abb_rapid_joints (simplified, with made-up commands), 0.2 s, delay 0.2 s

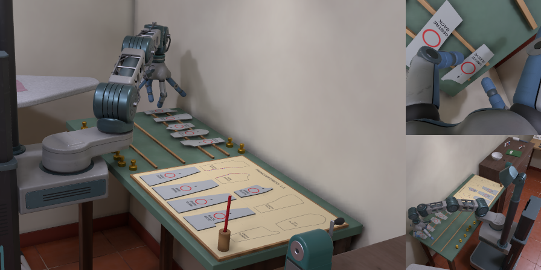R joints -10 -40 59 39 0 83 -40, 568 432 47, 0 0 -100, 1 100 0, 51, tips 0 -35 157, 124 0 138, 0 35 157, -124 0 138. Torso joints 501. Base. Camera -473 -1566 770, 50 79 -35, 86 -51 7
MoveAbsJ [-9.7,-39.9,58.7,38.6,-0.2,82.7,-39.9], v10, fine, tool0;
g_MoveTo 51.0;
Set_thumb [0.0,-35.0,157.2];
Set_index [124.3,0.0,137.9];
Set_middle [0.0,35.0,157.1];
Set_ring [-124.4,0.0,137.8];
Set_torso [501.2];
Set_base [0.0,0.0,0.0];

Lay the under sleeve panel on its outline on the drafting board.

MoveAbsJ [-10.8,-38.5,59.3,37.6,-0.2,83.2,-40.0], v30, fine, tool0;
g_MoveTo 51.3;
Set_thumb [0.0,-35.1,157.8];
Set_index [124.3,0.0,138.1];
Set_middle [0.0,35.3,157.0];
Set_ring [-124.5,0.0,138.0];
